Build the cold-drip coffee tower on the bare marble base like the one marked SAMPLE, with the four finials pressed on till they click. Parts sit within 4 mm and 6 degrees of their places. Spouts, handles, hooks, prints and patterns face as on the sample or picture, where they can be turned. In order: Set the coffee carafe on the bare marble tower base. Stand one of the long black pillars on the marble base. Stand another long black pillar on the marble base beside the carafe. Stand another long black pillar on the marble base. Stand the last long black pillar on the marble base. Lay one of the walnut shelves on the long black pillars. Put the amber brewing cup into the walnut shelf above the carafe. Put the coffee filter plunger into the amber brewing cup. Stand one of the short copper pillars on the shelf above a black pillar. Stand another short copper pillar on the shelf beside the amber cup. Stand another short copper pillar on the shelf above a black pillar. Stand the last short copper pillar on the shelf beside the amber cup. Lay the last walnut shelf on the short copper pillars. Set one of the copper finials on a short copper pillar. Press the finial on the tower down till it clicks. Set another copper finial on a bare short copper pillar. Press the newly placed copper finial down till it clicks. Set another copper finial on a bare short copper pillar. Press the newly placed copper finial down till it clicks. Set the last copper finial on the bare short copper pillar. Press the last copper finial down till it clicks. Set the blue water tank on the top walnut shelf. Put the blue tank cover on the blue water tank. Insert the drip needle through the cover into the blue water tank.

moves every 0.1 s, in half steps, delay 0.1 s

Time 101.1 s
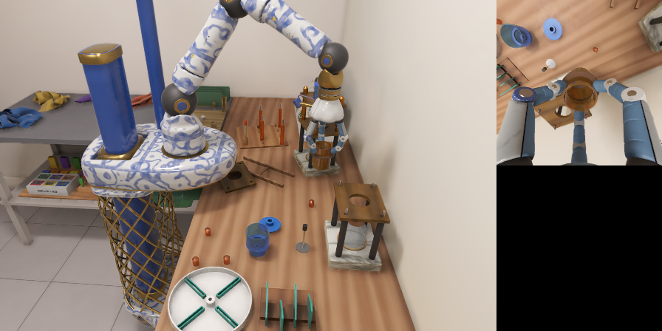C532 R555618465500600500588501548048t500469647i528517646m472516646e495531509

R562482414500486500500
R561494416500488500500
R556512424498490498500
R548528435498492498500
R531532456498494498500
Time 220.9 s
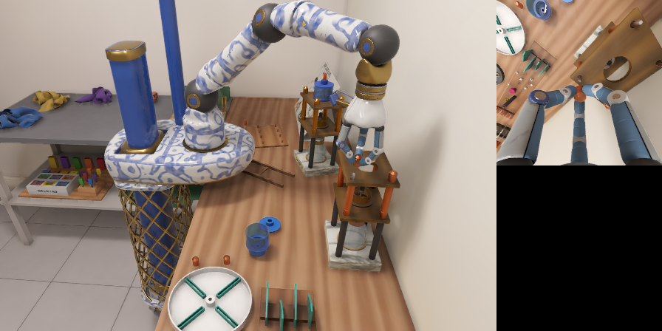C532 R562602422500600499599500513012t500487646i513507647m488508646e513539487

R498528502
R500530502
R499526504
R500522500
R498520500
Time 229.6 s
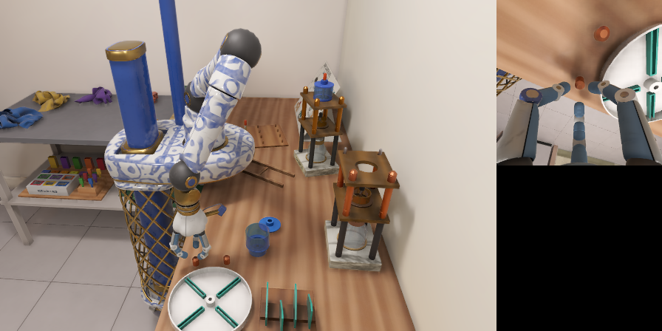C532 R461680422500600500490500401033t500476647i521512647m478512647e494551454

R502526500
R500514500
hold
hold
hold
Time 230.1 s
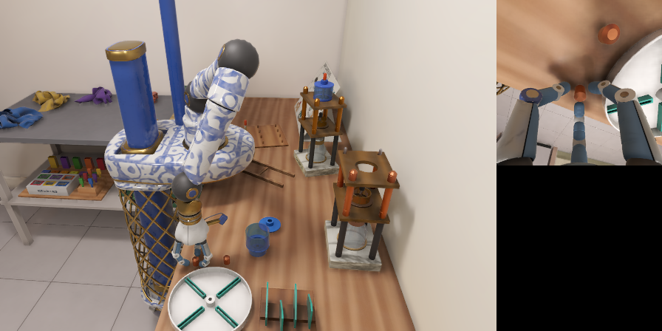C532 R461685423500600500490500401033t500476647i521512647m478512647e493554452

Rt500506500i495497500m505497500
hold
Rt500506500i495497500m505497500
Rt500506500i495497500m505497500
Rt500506500i495497500m505497500
Rt500506499i495497499m505497499
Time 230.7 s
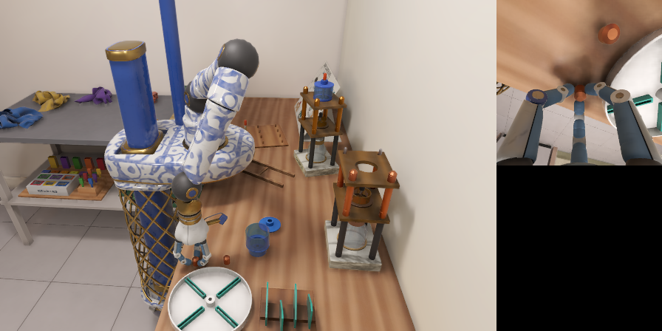C532 R461685423500600500490500401016t500485647i514508647m485508647e493554452

Rt500502499i497499499m503499499
Rt500507496i491495495m509495495
Rt500513493i484490490m516491490
Rt500516491i480488487m520488487
Rt500515492m519489488
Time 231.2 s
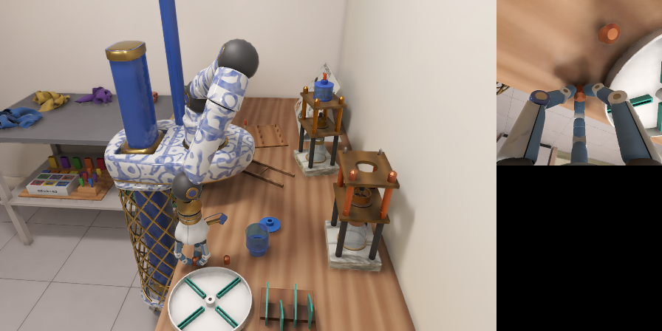C532 R461685423500600500490500401013t500487646i513508647m487508646e493554452

Rm518489489
hold
hold
R502486500
R506468501
R522446503500496500500
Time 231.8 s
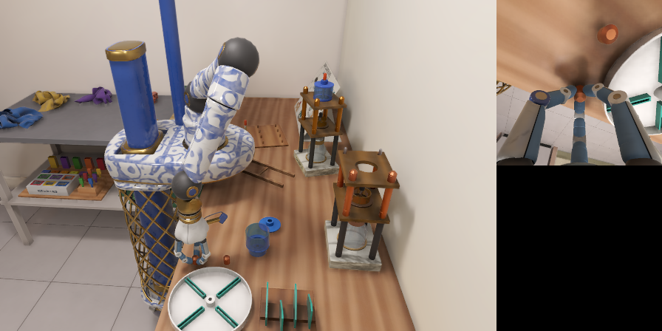C532 R462682423500600500490500401012t500487646i513508646m487508646e494551454

R541428508500494500500
R561418513500490500500e543450579
R572418517500486500500e544452586
R580420518500482500500e533454588
R584424519502480500500e523458586
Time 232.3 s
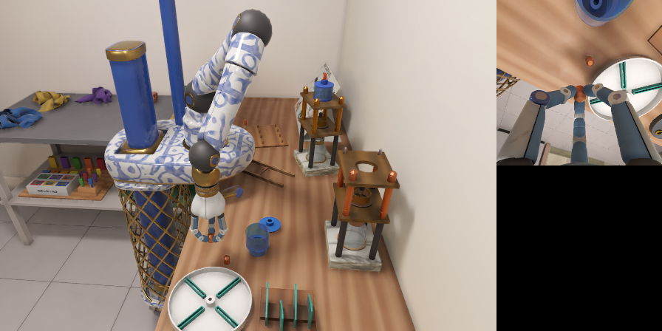C532 R478661426500600499501499400012t500487646i513508646m487508646e503538475

R586428519502478500500
R590428520502478500500
R590428520500476500500
R590432520500476500500
R594432520500474500500
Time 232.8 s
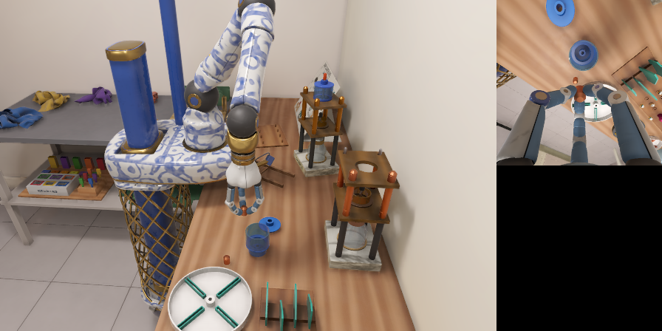C532 R501642432500600500522500402012t500487646i513508646m487508646e504529496

R594434520502474500500
R594436522502474500500e500492542
R596438523502472498500e502496537
R596440523500472498500
R594442522500474500500
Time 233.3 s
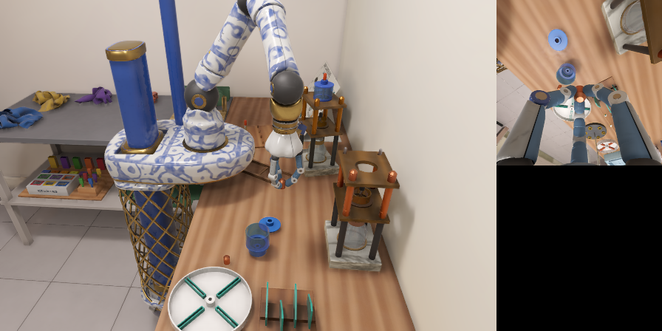C532 R528623438500600500548500412012t500487646i513508646m487508646e503526507

R596442523500474500500
R598444523502474500500m517488489
R600446523502474498500
R598450521500476498500
R598454523500476498500
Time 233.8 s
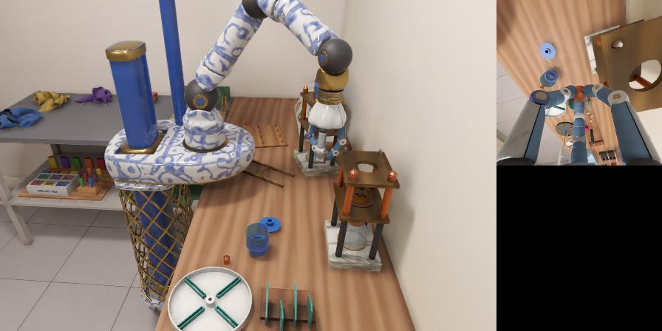C532 R551610443499600500565500424012t500487646i513508646m487507646e508529509

R602456524500476498500
R606460524500478500500e548540489
R606466524500480500500e553548484
R599482525502484498500e550550477
R588496522502486498500
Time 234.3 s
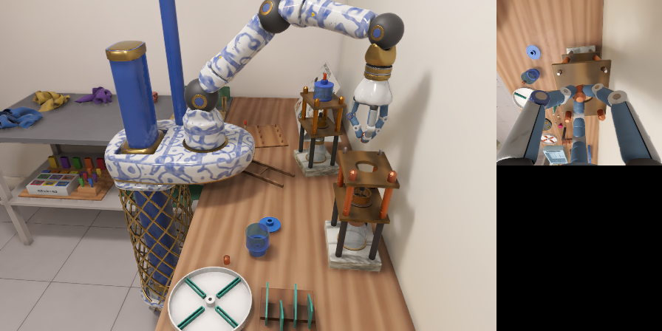C532 R579600450499600500578501438012t500487646i513508646m487507646e520540506

R565508514500490498500
R539516508500494498500
R516510502
hold
hold
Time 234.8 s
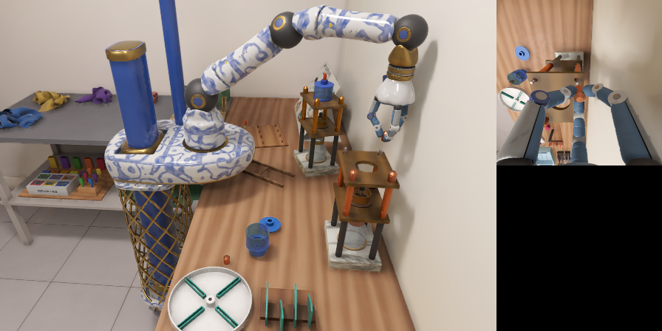C532 R588602452500600501581501442012t500487646i513508646m487507646e526546502

hold
hold
R496512499500500498500
R492524499
R492528499498500498500
R494526497
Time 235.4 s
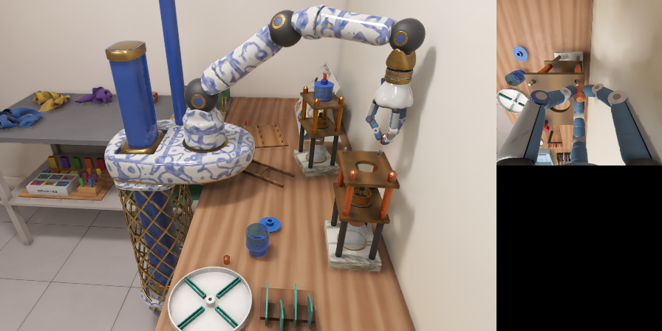C532 R588605452501600501581500442012t500487646i513508646m487507646e525545504

R498524500
R500522500i482487488m518489489
R500520500
R500518500
R500512500
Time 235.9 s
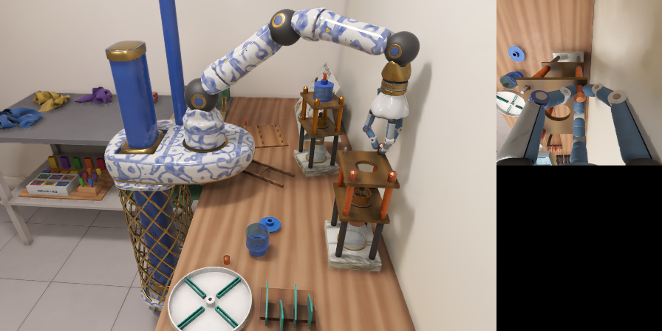C532 R587612452501600500581499442012t500487646i513507646m487507646e525545505

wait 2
Rt500511494i486491491m513491492
Rt500504499i495497498m505497498
Rt500499500i501500500m499500500
Rt500499500i501501500m499501500
Rt500498500i501501500m499501500
Ri502501500m498501500
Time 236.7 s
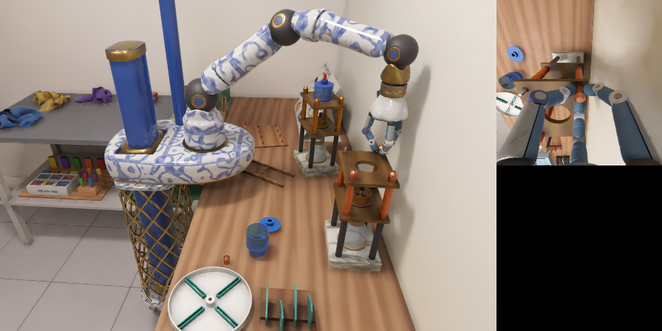C532 R587613452501600500581499442017t500484647i515509647m486509647e525545505

Rt500495500i504502500m496502500
hold
Ri502501500
hold
R500496500t500499500
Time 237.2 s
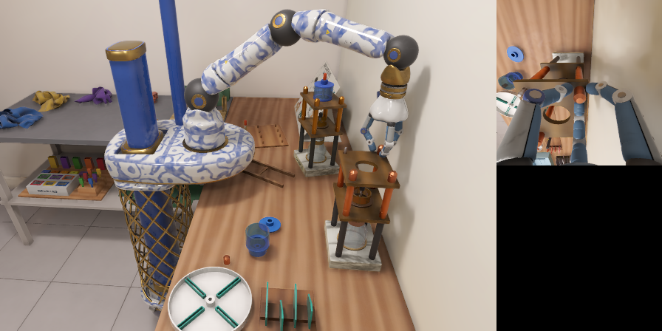C532 R587613452501600500581499442025t500480647i518510647m482511647e525545505

R500488500
R498480500500500502500
R498476500
R500476502
R502484502
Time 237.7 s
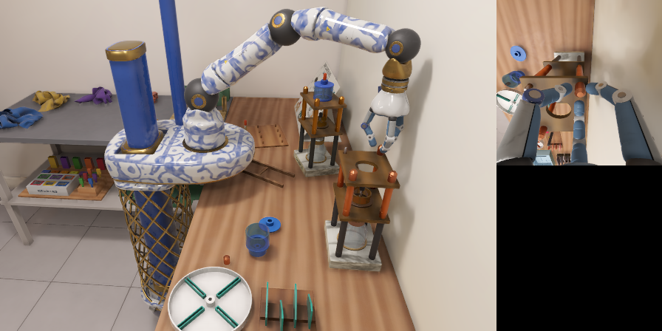C532 R587608452500600500581500442026t500479647i518510647m482511647e525545505

R500494500
hold
Rt500503500i497499500m502499500
Rt500505500i495498500m504497500
Rt500505500i495497500
